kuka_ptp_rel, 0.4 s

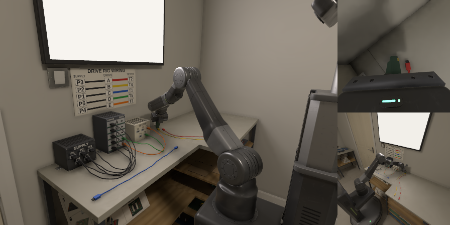R joints 21 55 59 -11 38 19, 728 -346 27, 41 -28 -87, -55 -84 0, 0. Torso joints 330. Base. Camera -85 652 459, 56 -79 -25, -81 -59 2

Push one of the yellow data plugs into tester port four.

PTP_REL {A1 -0.04, A2 -0.11, A3 -0.29, A4 0.06, A5 0.41, A6 -0.06}
